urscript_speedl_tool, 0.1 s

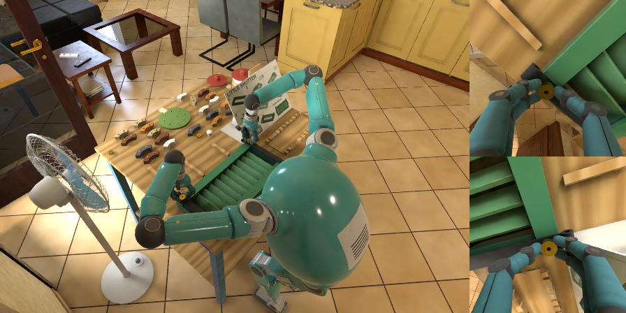R 73 1043 1057, 0 100 0, -59 0 80, 17, tips 0 -17 145, 12 16 146, -12 17 146. L -221 1043 718, 0 100 -1, 100 0 2, 17, tips 0 17 145, 12 -17 146, -12 -16 146. Base. Camera 1122, 0 74 67, 100 0 0

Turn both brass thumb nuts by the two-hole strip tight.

speedl(in_tool([0.004, -0.001, 0.001, 0.00, 0.00, 2.08]), a=5) # right
rq_move(251) # right
set_thumb([0.000, 0.000, 0.000]) # right
set_index([0.000, 0.001, 0.010]) # right
set_middle([0.000, 0.000, 0.000]) # right
speedl(in_tool([0.000, 0.000, 0.000, -0.05, 0.03, 2.04]), a=5) # left
rq_move(250) # left
set_thumb([0.000, 0.000, 0.000]) # left
set_index([0.000, 0.000, 0.000]) # left
set_middle([0.000, 0.000, 0.000]) # left
set_base([0.000, 0.000, 0.00])
